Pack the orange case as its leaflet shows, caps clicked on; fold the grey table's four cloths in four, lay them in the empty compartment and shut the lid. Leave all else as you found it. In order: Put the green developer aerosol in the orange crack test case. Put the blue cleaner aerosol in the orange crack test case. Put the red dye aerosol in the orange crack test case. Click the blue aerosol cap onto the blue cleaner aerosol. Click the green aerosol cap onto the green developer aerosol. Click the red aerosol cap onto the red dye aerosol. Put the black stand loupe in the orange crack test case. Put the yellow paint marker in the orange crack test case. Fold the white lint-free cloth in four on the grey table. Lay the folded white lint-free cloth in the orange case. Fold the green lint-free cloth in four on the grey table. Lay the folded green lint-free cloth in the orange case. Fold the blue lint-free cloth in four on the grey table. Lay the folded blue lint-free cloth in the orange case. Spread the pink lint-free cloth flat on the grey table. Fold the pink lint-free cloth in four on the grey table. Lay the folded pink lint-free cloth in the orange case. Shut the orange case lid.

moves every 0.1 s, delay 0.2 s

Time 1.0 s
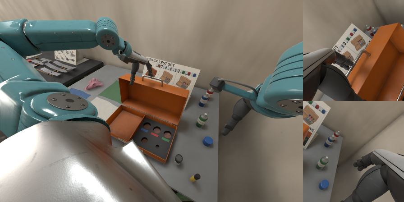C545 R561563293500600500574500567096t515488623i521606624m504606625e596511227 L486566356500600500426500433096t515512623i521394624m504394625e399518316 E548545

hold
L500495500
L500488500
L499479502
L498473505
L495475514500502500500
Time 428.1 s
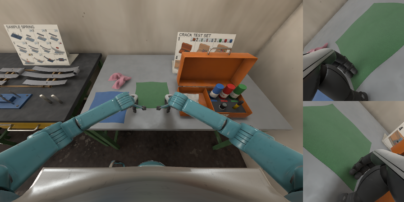C554 R524639336499600495500505600045t515516624i521577625m504577625e586591275 L473638336500600495500495400046t515483625i521423625m505422626e411590275 E500554

R498501473 L498502472m499501500
R498501472 L498501472
R498501472 L499501472e491502489
R499501473 L499501473
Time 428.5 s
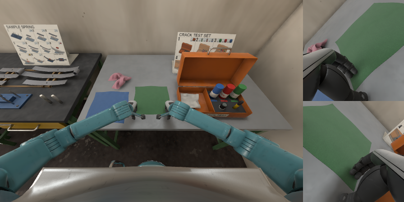C554 R523639325499600495500505600045t515516624i520577625m504577625e589594269 L472639324500600495500495400045t515484625i521423625m504423625e407593268 E500554

R499501474i501500500 L499501475
R499501476e504502492 L499501477
R499501481 L499501481
R499501487i500499500 L499501486
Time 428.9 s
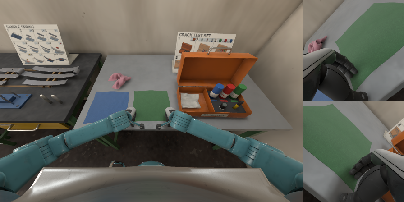C554 R523639313499600495500505600046t515516624i521577625m504577625e591596263 L471638313500600495500495400045t515484625i521423625m504423625e403594263 E500554

R499501493 L499501493
hold
R500501500 L500501500
Lm501500500
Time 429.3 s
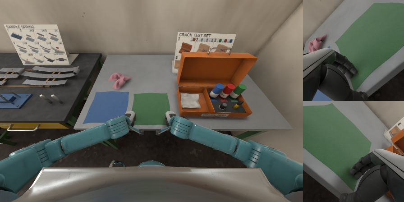C554 R523639309500600495500505600045t515516624i521577625m504577625e592596261 L471638308500600495500495400045t515484625i521423625m504423625e402594260 E500554

hold
R500501499 L500501499
R500501496 L501501496m500499500
R500501492 L500501492
R500501489 L500501489
R500501487 L500501486
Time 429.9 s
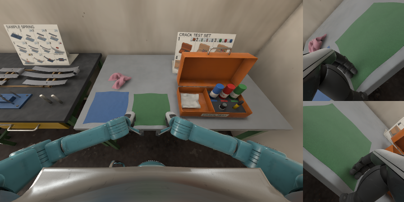C554 R523639307500600495500505600045t515516624i521577625m504577625e592596261 L471639307500600495500495400045t515484625i521423625m505423625e402595260 E500554

R499501486 L500501485
R500501486 L500501485m499500500
R500501486 L499501486
R500501488 L499501487
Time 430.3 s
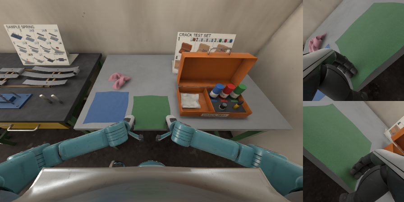C554 R522639302500600495500505600045t515516624i521577625m504577625e593597258 L471639302500600495500495400045t515484625i521423625m505423625e401595257 E500554

R500501490 L500501490
R500499494 L500500494i500500501
R500497498 L500497497
R499496500502500500500t500495500i500506500m500506500 L500496499502500500500t500505499i501494500m500494500e498498502
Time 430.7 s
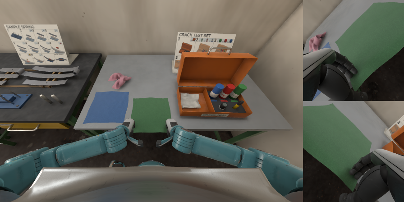C554 R523639297500600495500505600045t515516624i521577625m504577625e593598255 L471639297500600495500495400045t515484625i521423625m504423625e400596254 E500554

R499497499505500500500 L500497499505500500500t500505500i500494500
R500500498508500500500 L500500498508500500500i500496499m501496500
R500502497512500500500e505500493 L500502497512500500500t500502500
R500503497514500500500 L500503497514500500500
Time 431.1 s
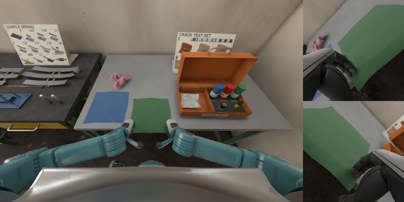C554 R523637296500600500500500600054t515512624i521582625m504582625e594598254 L471637296500600500500500400054t515487624i521418626m504418625e400596254 E500554

R500504497515500500500 L500504498515500500500
R500505497516500500500 L500505498516500500500
R500505498516500500500 L500505497516500500500
R500505498516500500500 L500505497516500500500
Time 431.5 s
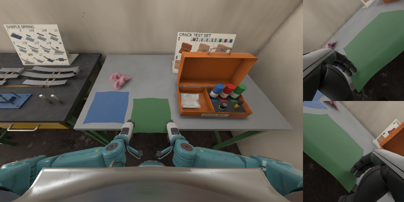C554 R523639296500598520500480598056t515512624i521582625m504583625e595599250 L471639296500598520501520402056t515489624i521418625m505418625e399597249 E500554

R500505498516500500500 L500505498516500500500e501502491
R500505499516500500500 L500506499517500500500
R500506499516500500500 L500505500517500500500
R500506500516500500500 L500506500516500500500
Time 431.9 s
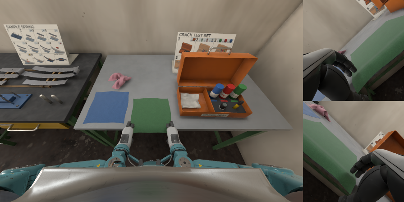C554 R523640296500591542500458591056t515512624i521582625m504583625e596600245 L471640296500591543501543409056t515489624i521418625m505418625e399598243 E500554

R500506500516500500500e494503498 L500506500516500500500
R500505501516500500500 L500506501516500500500
R500505502517500500500 L500506502516500500500
R500506502516500500500 L500506502516500500500
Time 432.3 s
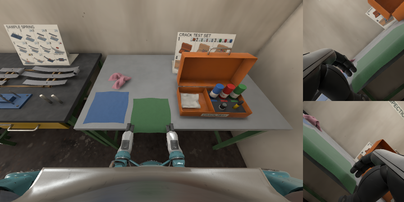C554 R523642297500578562500438578056t515512624i521582625m504583625e594601242 L471642297500578563500563422056t515489624i521418625m505418625e401600240 E500554

R500506503516500500500 L500505502516500500500
R500506503516500500500 L500505503515500500500
R500506503516500500500 L500506503515500500500
R500505503515500500500 L500506503515500500500e517507505
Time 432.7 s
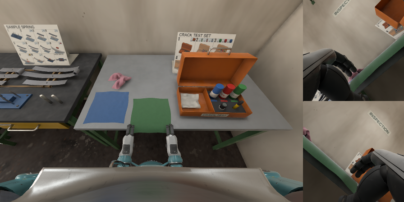C554 R522644299500561579500421561056t515512624i521582625m504583625e590604241 L471644298500561579500579439056t515489624i521418625m505418625e405602239 E500554

R500505503514500500500 L500505503515500500500
R500504503513500500500 L500504504513500500500
R500503503510500500500 L500503503510500500500
R500502502507500499500 L500502502507500500500
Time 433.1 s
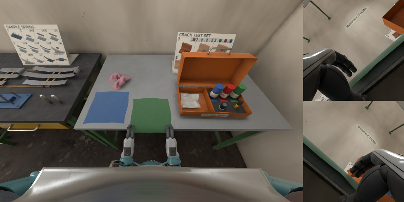C554 R523646300499542591500409542056t515512624i521582625m504583625e583606241 L471646300500542591500591458056t515489624i521418625m505418625e412605240 E500554

hold
hold
hold
R500497500t500503500i500499500 L500497500t500498500i500501500
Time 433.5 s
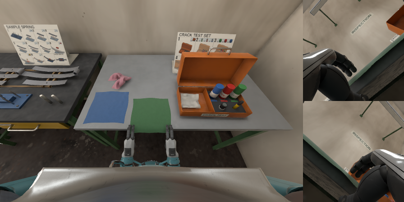C554 R522646301500534594499406534056t515512624i521582625m504583625e578607242 L471646301500534594500594466056t515489624i521418625m505418625e416607241 E500554

R500494500t501508500i500496500m501498500 L500494500t501492500i500505500m500502500
R500494500t500503500i500498500 L500494500t500495500m500505500
R500496500t500504500i500495500m500495500 L500495499t500495500i500505500
R500496499t500503500i500495500 L500496499t500497500i500504500m500505500
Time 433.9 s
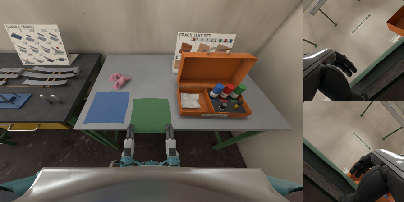C554 R522644301500534594499406534050t515516624i521580625m504582625e579607242 L471644301500534594500594466050t515485624i521421625m505419625e415606241 E500554

R500496499t500504500i500495500m500495500 L500496499t500496500i500504500m500505500
R500496499i500495500m500495500 L500496499i500504500m500505500
R500496499t500503500i500495500 L500496499t500496500i500504500m500505500
R500496498t500503500i500495500m500496500 L500497498t500496500i500504500m500505500
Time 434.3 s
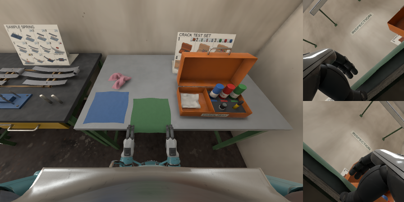C554 R522643301500534594500406534041t515519624i521575625m504576625e581607242 L471643301500534594500594466040t515480624i521426625m505425625e414606241 E500554

R500497498t500503500i500495500m500496500 L500497498t500496500i500504500m499504500
R500497498t500503500i500495500m500496500 L500497498t500496500i500504500m499504500
R500497497t500503500i500495500m500496500 L500497498t500496500i500504500m500504500
R500498497t500503500i500496500m500496500 L500497497t500496500i500504500m500505500
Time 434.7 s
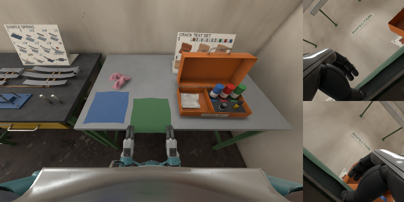C554 R522641300500534594499406534032t515522624i521569625m504571625e582606242 L471641300500534594500594466030t516476624i521431625m504431625e413606241 E500554

R500498497t500506500i500495500m500496500 L500498497t499496500i500504500m500505500
R500498497t500504500m500496500 L500498497t499495500i500504500m500505500
R500498497t500504500i500495500m500496500 L500498497t500495500i500504500m500505500
R500499498t500503500i500495500m500496500 L500499497t500495500i500504500m500505500
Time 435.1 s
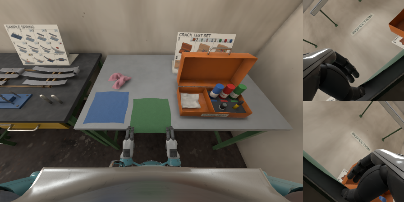C554 R522640299500534594499406534022t516527624i521563625m504566625e582606241 L471640299500534594500594466020t515472624i521436625m504437625e412605240 E500554

R500499498t499504500i500495500m500496500 L500500498t500495500i500504500m500505500
R500500498i500494500m500496500 L500500498t500495500i500504500m500505500
R500501498t500504500i500494500m500496500 L500500498t500495500i500504500m500505500
R500501498t500504500i500494499m500495500 L500501498t500495500i500504500m500505500
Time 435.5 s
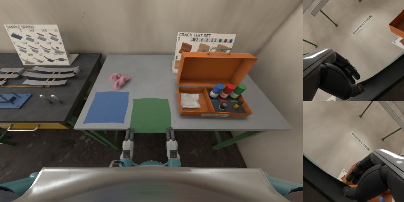C554 R522639298500534594500406534013t515531624i521557626m504561625e583606241 L471640298500534594500594466009t515466625i521441625m504443625e412605240 E500554

R500501498t500504500i500494499m500495500 Lt500495500i500504500m500505500
R500501499t500504500i500495499m500495500 L500501499t500495500i500505500m500505500
Rt500504500i500496499m500495500 L500501500t500494500i500505500m500505500
Rt500505500m500495500 Lt500494500i500506500
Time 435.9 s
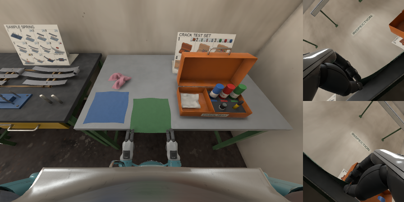C554 R523640297500534594499406534002t515536624i521550625m504556625e583606240 L471640297500534594500594466000t515460625i521445625m504449625e412605239 E500554

Rt500506500m500495500 Lt500493499i500507499
Rt500507500m500495500 Lt500492497i499506498m501504498
Rt500508499m500496500 Lt501482494i499512496m501506497
Rt501507498i499498499m500499499 Lt502475490i498516493m501509495
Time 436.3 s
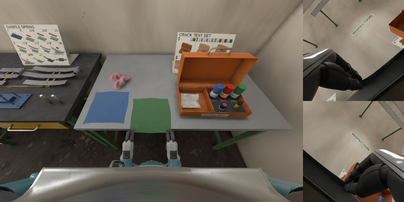C554 R523640297500534594499406534000t514538625i522550625m504550625e583606240 L471640297500534594500594466000t516460626i522447626m504451626e412605239 E500554

Rt502515495i499492497m500496497 Lt502474490i498517493
Rt503521492i498487495m501493496
Rt503523490i498485494m501492496
Rt503522491
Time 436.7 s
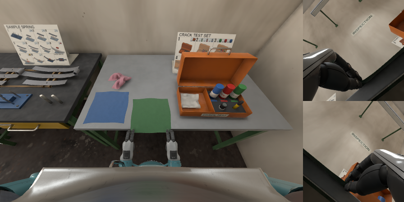C554 R523640297500534594499406534000t514540625i521550625m504549625e583606240 L471640297500534594500594466000t515457625i521449626m504453626e412605239 E500554

hold
hold
hold
hold
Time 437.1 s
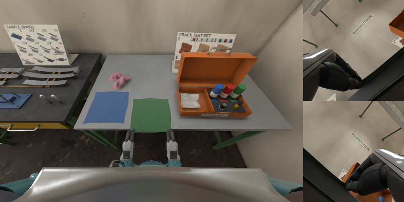C554 R522640297500534594499406534000t513542624i518550625m504548626e583606240 L471640297500534594500594466000t514457625i520449626m504453625e412605239 E500554

hold
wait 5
R500495502497500501500 L500494501497500500500
R500488503494500501500e512495505 L500487503494500500500
R501480505491500500500 L499480506491500500500
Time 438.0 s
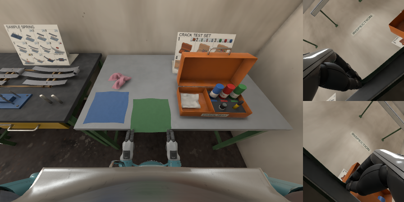C554 R523640297500534594499406534000t512542624i518549625m504549626e583606240 L471640297500534594500594466000t514457625i520449626m504453625e412605239 E500554

R500476508488500499500 L499476508488500500500
R500473512486500500500 L500474511486500500500
R500474514485500500500 L500474514486500500500e484490509
R500477516485500500500 L500476516486500500500e487491512
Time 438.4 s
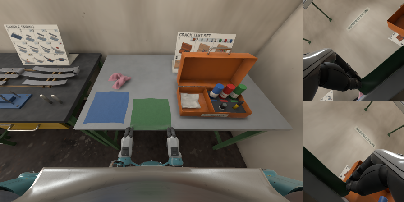C554 R523633299500546589500411546000t512542624i518550625m504549626e589603242 L471633299500546589500589454000t514456625i520448626m504453626e405602240 E500554

R500480517485500500500 L500480517485500500500
R501482519485500500500 L500482518485500500500
R500484520485500500500 L500484520485500500500
R500485522485500500500 L499486522485500500500
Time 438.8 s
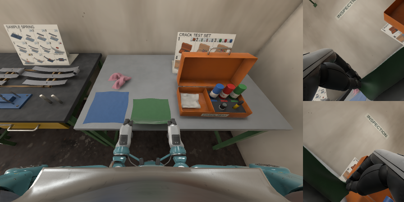C554 R522624305500565576500424565000t512542624i518550625m504549626e595600245 L471624305499565576500576435000t514456625i520448626m504453626e399598243 E500554

R500487523485500500500e498494522 L500488523485500500500
R500490523485500500500e497494524 L500490524485500500500
R500493524485500500500e495494524 L500492525485500499500
R500495525485500500500e494493523 L500495525485500499500
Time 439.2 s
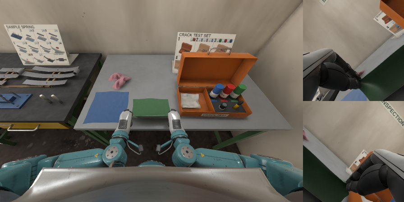C554 R523618314500580560500440580000t512542624i518550625m504549626e595598252 L471618313499580560500560420000t514456625i520448626m504452626e399596250 E500554

R500497526485500500500e493492524 L500497525485500500500
R500500526484500500500e493492524 L500499526484500500500
R501502526484500500500e492492523 L500502526484501499500
R500504525485500500500e491491522 L500505526485501499500
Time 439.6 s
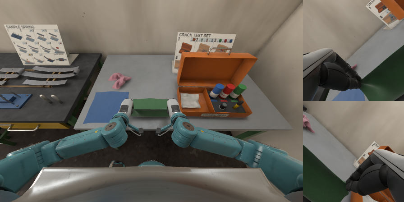C554 R522616323500591541499459591000t512542624i518550625m504549626e593595263 L471617323499591541501541409000t514455625i520448626m504452626e401594260 E500554

R500507525485500501500 L499507525485500500500
R500510525484500501500 L500510525484500500500
R500512525485500500500 L500512525485500500500
R500512523486500500500 L500512523486500500500e511491520
